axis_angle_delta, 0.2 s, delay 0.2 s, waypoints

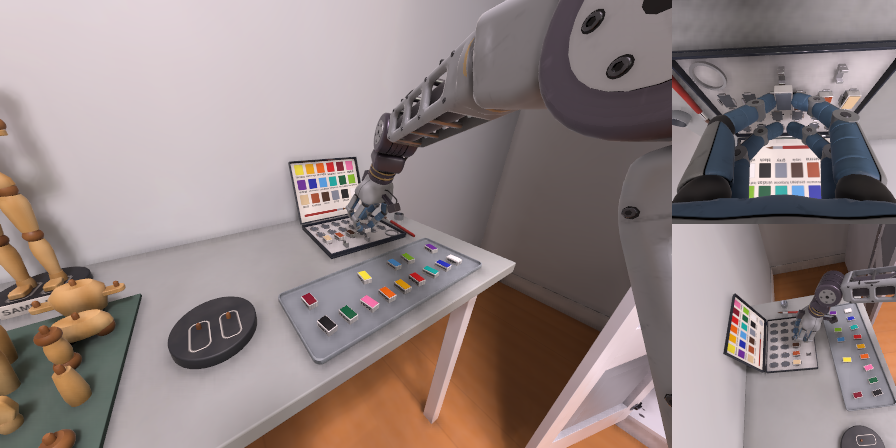R 875 330 57, 30 30 -91, -72 70 -1, 15, tips 18 -15 146, 18 16 146, -18 10 144, -18 -9 144. Base. Head 18 24. Camera 300 219 303, 87 29 -40, 31 -95 0

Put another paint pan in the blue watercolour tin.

position: 3.0 1.3 -0.1; rotation: 0.15 -0.39 0.91 1.0; gripper: 0.0; thumb: 0.0 0.6 -0.2; index: 0.0 -0.8 -0.3; middle: 0.0 -0.1 -0.1; ring: 0.0 0.0 0.0
base: 0.0 0.0 0.0
